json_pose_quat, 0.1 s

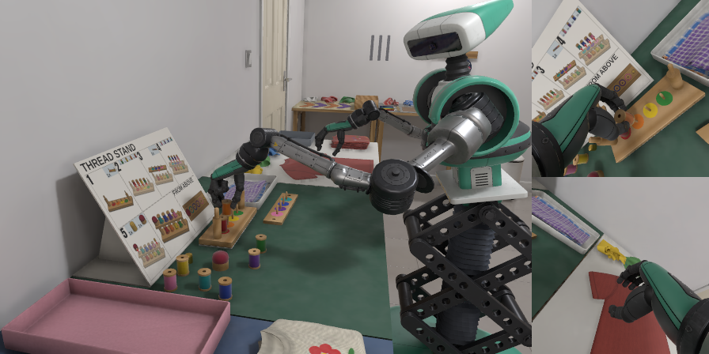R 451 -293 113, 27 -1 -96, 96 -5 27, 47, tips 14 16 124, 21 78 125, 4 78 125, -13 78 122, -28 80 110. L 669 287 88, 5 5 -100, -98 17 -4, 18, tips 15 -30 124, 23 -62 125, 6 -64 125, -10 -43 56, -22 -42 51. Base. Camera 331 1307 496, 21 -93 -30, -97 -22 1
{"right": {"position": [0.451, -0.293, 0.113], "rotation": [0.097, 0.718, 0.682, 0.095], "gripper": 0.047, "thumb": [0.014, 0.016, 0.124], "index": [0.021, 0.078, 0.125], "middle": [0.004, 0.078, 0.125], "ring": [-0.013, 0.078, 0.122], "little": [-0.028, 0.080, 0.110]}, "left": {"position": [0.669, 0.287, 0.088], "rotation": [0.032, -0.644, 0.764, 0.003], "gripper": 0.018, "thumb": [0.015, -0.030, 0.124], "index": [0.023, -0.062, 0.125], "middle": [0.006, -0.064, 0.125], "ring": [-0.010, -0.043, 0.056], "little": [-0.022, -0.042, 0.051]}, "base": [0.000, 0.000, 0.000]}

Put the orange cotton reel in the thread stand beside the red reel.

{"right": {"thumb": [0.015, 0.016, 0.124], "ring": [-0.012, 0.079, 0.122], "little": [-0.028, 0.079, 0.110]}, "left": {"position": [0.668, 0.285, 0.087], "gripper": 0.003, "thumb": [0.015, -0.047, 0.119], "index": [0.022, -0.056, 0.124], "middle": [0.006, -0.054, 0.121], "ring": [-0.010, -0.043, 0.055], "little": [-0.021, -0.042, 0.051]}}
